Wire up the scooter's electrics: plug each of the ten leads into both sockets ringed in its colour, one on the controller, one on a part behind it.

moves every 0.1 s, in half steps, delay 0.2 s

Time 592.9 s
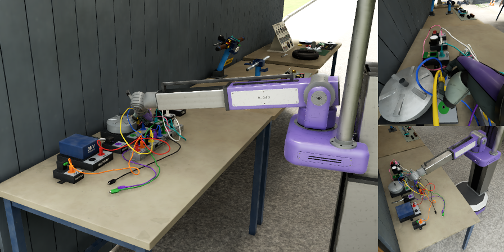C521 R436679720448577537570513570000t517537603i519562605m507532569r492528563l482531556e467633672

R502510501
hold
hold
hold
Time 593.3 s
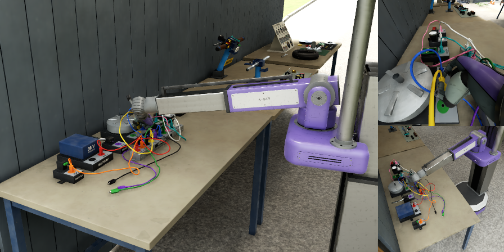C521 R436683720448577537570514570000t517537603i519562605m507532569r492528563l482531556e468638672

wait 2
R503496500
Rt501510493i502490495m500500501
hold
R503498500
hold
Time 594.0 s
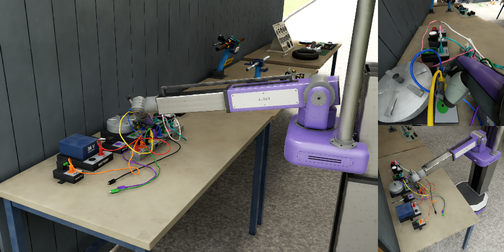C521 R436683720448577537570514570000t517537603i519561605m507532570r492528563l482531556e468638672

hold
R501500498498500499500
R500502500
R500506500498500499500
R501510498498500499500
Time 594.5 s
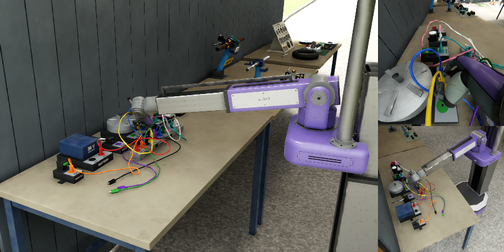C521 R436683720448577536570514570000t516537603i520561605m507532570r492528563l482531556e468638672

R501512498498500499500
R500510500
R500506500
R501502498
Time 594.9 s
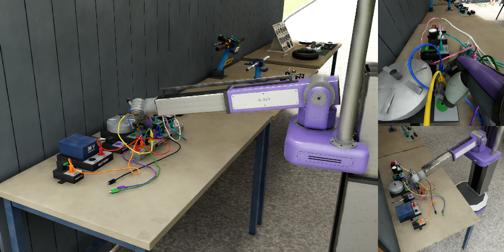C521 R435686720449578536570514570000t516537603i520561605m507532570r492528563l482531556e467640672

R503502500t501512492i501489494
R504504501t501514491i501487493
R505504504t502516489i502485492
R504504505t502518488i503484491
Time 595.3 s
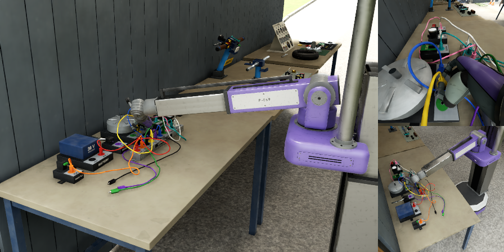C521 R435687719449578536570514570000t517537603i519561604m507532570r492528563l482531556e467640672

R499504504t503520486i504483490
R498504503t502521484i503482489
R499504502
hold
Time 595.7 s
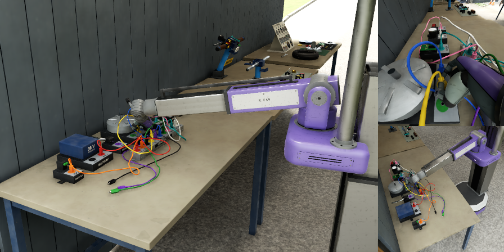C521 R435687720449578536570514570000t517537603i519559604m507532570r492528563l482531556e467641673

hold
hold
R502510501t504525478i505478484l501500501
R503516500t504526476i505477482
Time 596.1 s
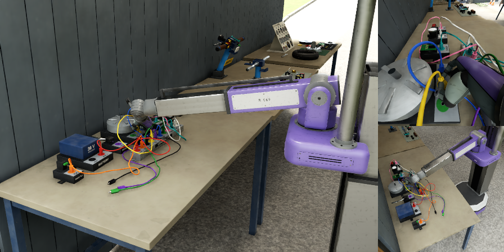C521 R435687720449578536570514570000t517537604i519560604m507532570r492528563l482531556e466641673

R501518498
R500522500
R499524502
R498526503t503527479i506476479
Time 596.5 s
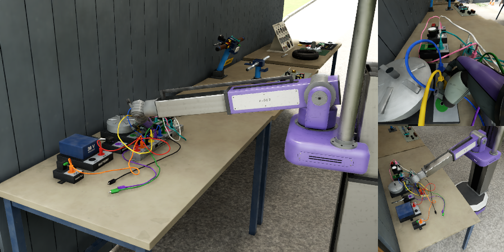C521 R436688720449578536570514570000t519537603i519559603m507532570r492528563l483531556e467642672

R498522503
hold
hold
R499510502
R500504500
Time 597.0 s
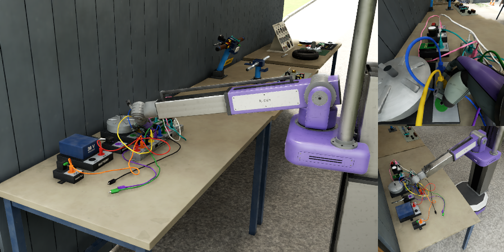C521 R436689720449578536570514570000t519537604i519559602m507532570r492528563l483531556e467643672

R502496501
R503490500
R503490500502500501500
Rt503525480i505477482
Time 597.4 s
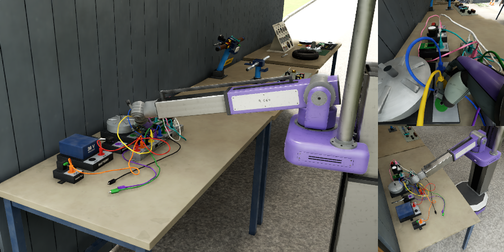C521 R436689720449578536570514570000t519537604i519559603m507532570r492528563l483531556e467643672

R503492500t504527477i506475479
hold
R503494500t504527478r500501500
R503500500t503521484i504482486m500500503r500500503l501500503
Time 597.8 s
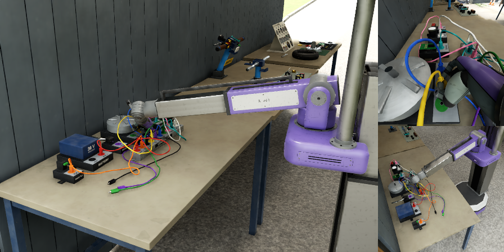C521 R436689720449578536570514570000t518537604i519559603m507532570r492528563l483531556e467642672

R503506500t500504495i500496497m500501506r500501509l500501509
R503508500t499492500i499508502m499504514l500502513
R503504500t499490501i499510502m500502509
R505498496t498488502i498510502m500501504r499501503l500501506
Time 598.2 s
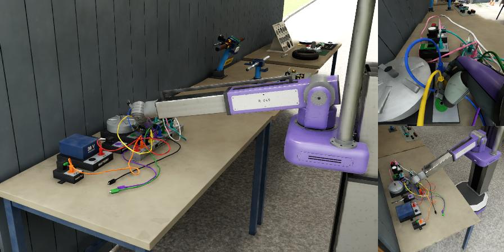C521 R436689720449578537570514570000t518537604i519560603m507533575r492529570l483531562e467643672

R508486493498500499500t500494500i499504501m500501503r499501503
R514474488492498491500t500499499r499501503
R519464482481496483500i500499500m500501503r500501502l500501502
R523456480469494471500m500501503
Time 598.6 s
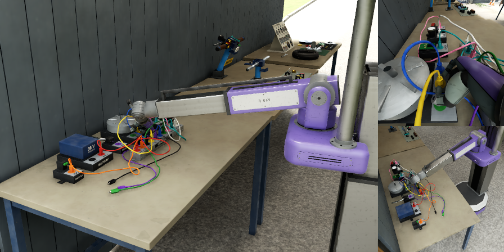C521 R437688719449579536570514570013t517525605i517570605m507535583r491531576l482532569e468642671

R523454480461492462500
R520454480456492459500
R517458481458492460500l501500500
R518464483472494474500
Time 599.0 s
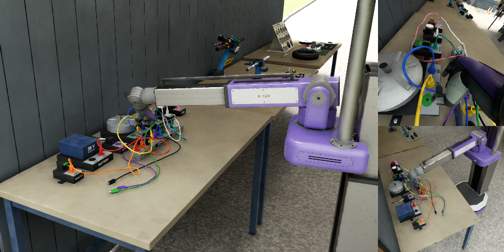C521 R442680714468594514570513570012t517526604i517569605m507536586r491531578l481533571e466629675

R515470487
R512480491
hold
hold
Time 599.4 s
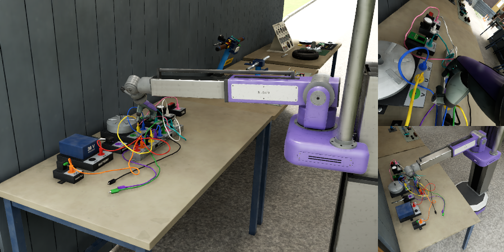C521 R446673710482598499570514570011t517526604i517569605m507536586r492531578l482532570e461619680

hold
hold
R501496498498500499500
R501494496496496499500
R502492491493492500500
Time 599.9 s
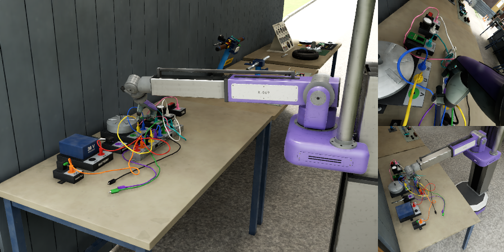C521 R446673710483598498570513570011t517526604i517569605m507536586r492531578l482532570e461618680

R501490488491488498500
R501486486490484497500
R500482480487480497500
R500480474484474498500
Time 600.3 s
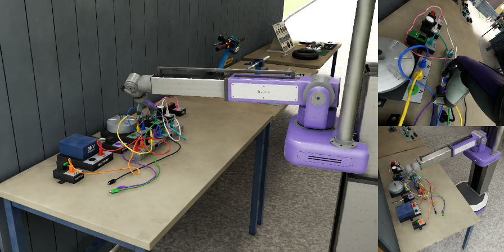C521 R446672708484599493567516573011t517526604i517569605m507536586r492531578l482532570e462617680

R499478472482468497500
R500476467481462495500
R498474463480456497500
R497472458477450500500
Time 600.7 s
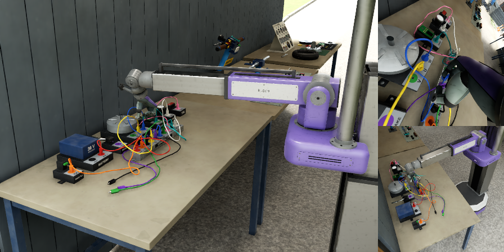C521 R445668702489597480553522582011t517526604i517569605m507536586r492531578l482532570e463612679

R497470452475442503500
R496472449475434506500
R496472446475426509500
R495472444476422512500
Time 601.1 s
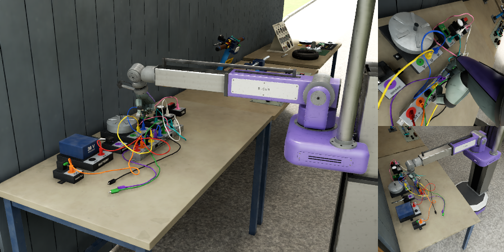C521 R445663693501593463522536591011t517526604i517569605m507536586r492531578l482532570e466606677

R495472441477420513500
R496476439479418514500
R495478441482420517500
R494478440484420518500
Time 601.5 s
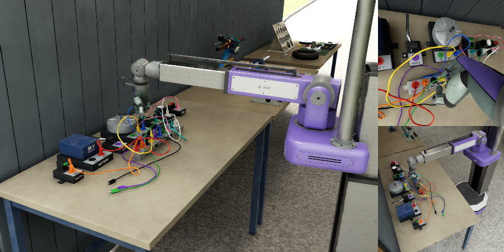C521 R445657681518587453470550581011t517526604i517569605m507536586r492531578l482532570e471601674

R494480440488422519500
R494484440491422521500
R495486438492422524500
R495488438492424527500
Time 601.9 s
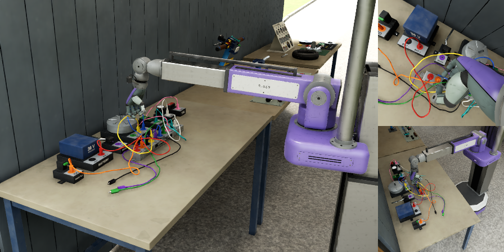C521 R444653668535585460426551544011t517526604i517569605m507536586r492531578l482532570e473598671

R495492438494424528500
R493498437497424530500
R495500438497428533500
R496504436498430536500
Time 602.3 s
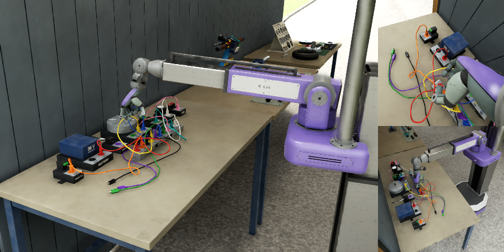C521 R442651656537590477407536494011t517526604i517569605m507536586r492531578l482532570e474598665

R496508436499430537500
R496512436501432538500
R496514436500434540500
R496516436500438543500
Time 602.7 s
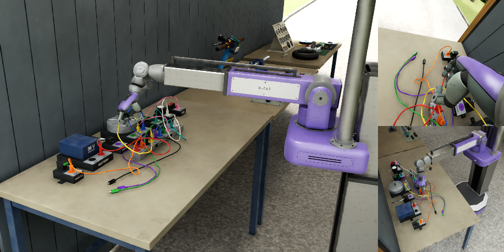C521 R440653643522597491417514447011t517526604i517569605m507536586r492531578l482532570e475601659

R496520436499440544500
R498524438497442546500
R496524439497444546500
R496526439496446548500
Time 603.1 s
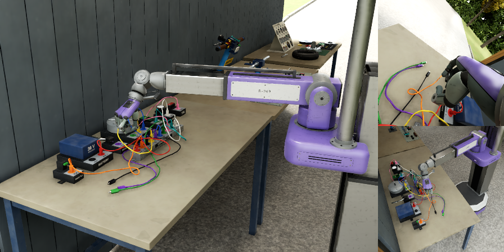C521 R438657629494600495449493414011t517526604i517569605m507536586r492531578l482532570e477608652

R496528439495448546500
R498530443496454545500
R499530446497458543500
R498530450500466540500
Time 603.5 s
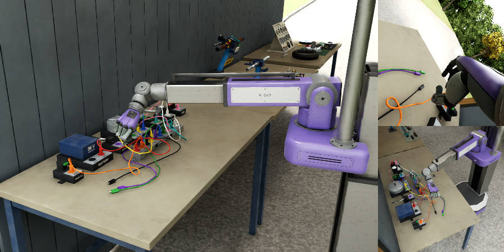C521 R436662616465592484490480403011t517526604i517569605m507536586r492531578l482532570e478618647

R499528456502472537500
R500528460503478535500
R500526464503484532500
R500526470502488530500
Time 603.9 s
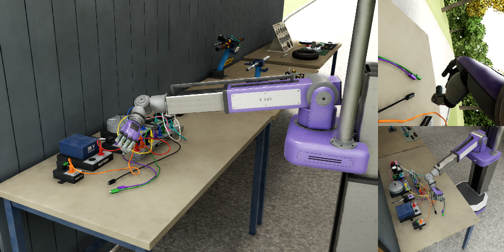C521 R435669604446579472521481404011t517526604i517569605m507536586r492531578l482532570e478628641

R501522476502490527500
R501520478501492521500
R501518483499494517500
R501516488500496513500
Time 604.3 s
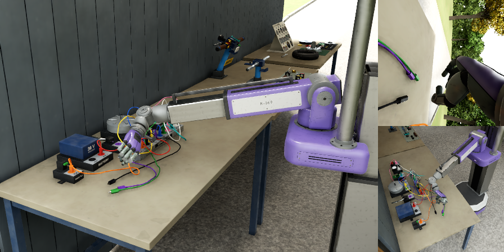C521 R434674597433566467534489407011t517526604i517569605m507536586r492531578l482532570e481636637

R503516492500498510500
R502518497501498506500
R501520498
R502516501
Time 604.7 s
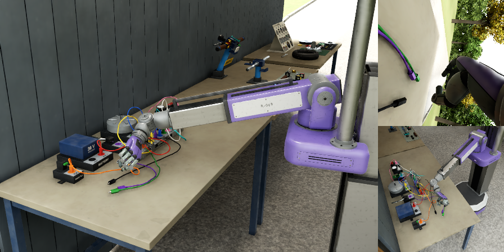C521 R434678594427559465538492408011t517526604i517569605m507536586r492531578l482532570e482641634

R502510501
R503504502
hold
hold
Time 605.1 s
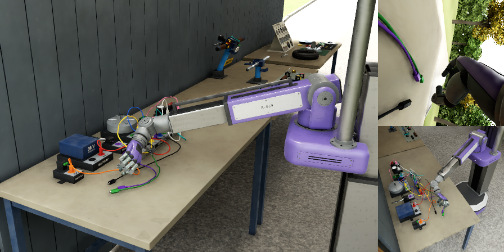C521 R434682594427559464539493408011t517526604i517569605m507536586r492531578l482532570e482644634

R502496501
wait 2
R502508501498500496500t500503500i500496499
R502518501497500490500t501503499
R502528501497498485500t501510496i502489495m500499497r500499497l501499498
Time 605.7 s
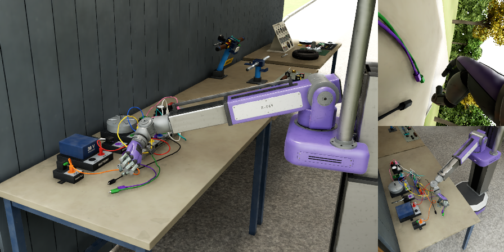C521 R434682594427559465539493408011t517526604i517569605m507536586r492531578l482532570e482645634

R502534501495498481500t500501500i500499500m499500500r499500500l500500501
R502540501495498481500t500502500i500496499m499500500r500500499l501500500
R502542501495498486500t500497502i499504502m500501502r500500501l500501501
R503536502498498493500
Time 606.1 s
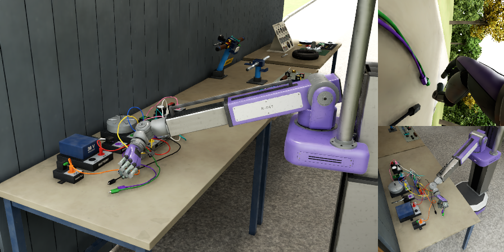C521 R434688594434565462539487409001t518533602i519561603m506536585r491531577l482532569e478649635

R503532502
R503524500
R502514501
R501504506500504500500
